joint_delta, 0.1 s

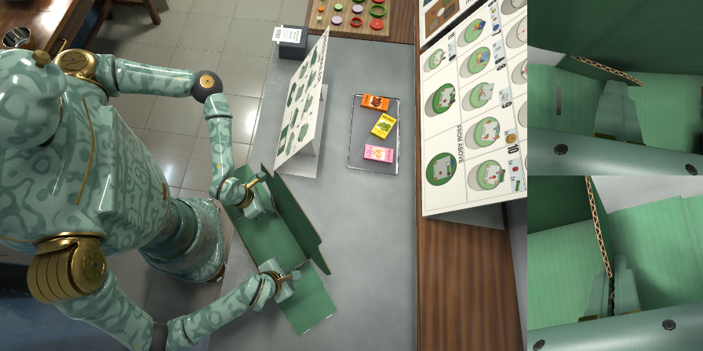R joints 11 34 -10 107 61 -83 23, 496 -304 29, 54 18 -82, 33 -94 0, 2. L joints 81 -1 -110 90 58 -79 146, 467 -108 53, 56 -21 -80, 12 -93 33, 0. Torso joints 375. Base. Camera 438 -349 975, 3 37 -93, 98 -19 -4

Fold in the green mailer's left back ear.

R493494500489485522483498 L502495502490510497493500 B500500500
